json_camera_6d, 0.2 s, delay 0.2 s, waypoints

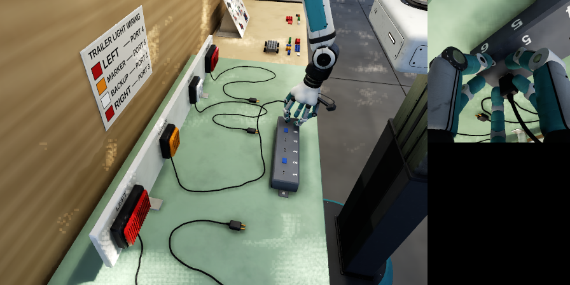R 297 -92 1045, -19 70 69, -96 -29 3, 37, tips 0 -27 147, 25 -8 146, 17 20 146, -17 20 146, -25 -8 146. Base. Camera 705, 0 -74 -67
{"arm": {"position": [0.297, -0.092, 1.045], "rotation": [-0.225, 0.654, -0.722, -0.956, -0.291, 0.034], "gripper": 0.037, "thumb": [0.000, -0.027, 0.147], "index": [0.025, -0.008, 0.146], "middle": [0.017, 0.020, 0.146], "ring": [-0.017, 0.020, 0.146], "little": [-0.025, -0.008, 0.146]}, "base": [0.000, 0.000, 0.000]}

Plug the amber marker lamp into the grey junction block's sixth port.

{"arm": {"position": [0.297, -0.085, 1.050], "rotation": [-0.224, 0.655, -0.722, -0.961, -0.270, 0.054], "gripper": 0.022, "thumb": [0.000, -0.026, 0.147], "index": [0.025, -0.008, 0.146], "middle": [-0.009, 0.014, 0.135], "ring": [0.009, 0.012, 0.134], "little": [-0.025, -0.008, 0.146]}, "base": [0.000, 0.000, 0.000]}
